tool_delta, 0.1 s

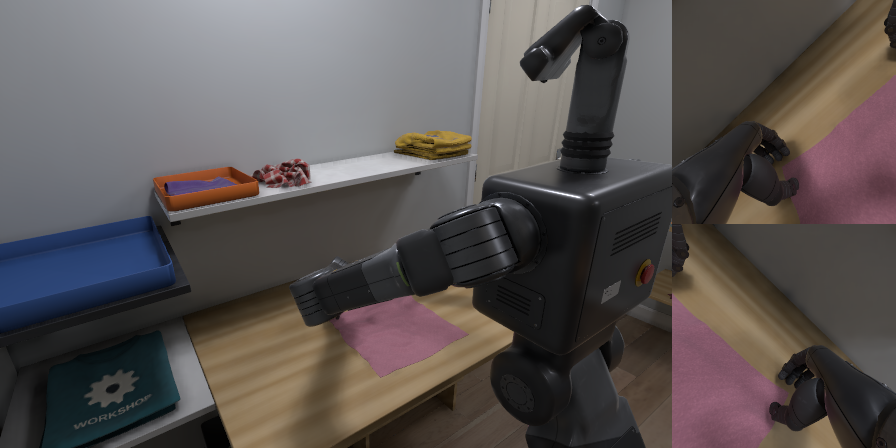R 193 684 1166, -1 100 1, -63 -1 78, 34, tips 15 22 124, 21 72 125, 4 71 125, -13 72 122, -28 74 109. L -37 685 1031, 0 100 1, 39 1 -92, 34, tips 15 -22 125, 21 -71 125, 4 -71 125, -13 -72 122, -27 -74 109. Base. Camera 1493, -2 35 94, 100 5 0

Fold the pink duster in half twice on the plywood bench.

R501502501500500500499t500500500i500500500m500500500r500500500l500500500 L501498501501500500499t500499500i500500500m500500500r500500500l500500500 B500500500
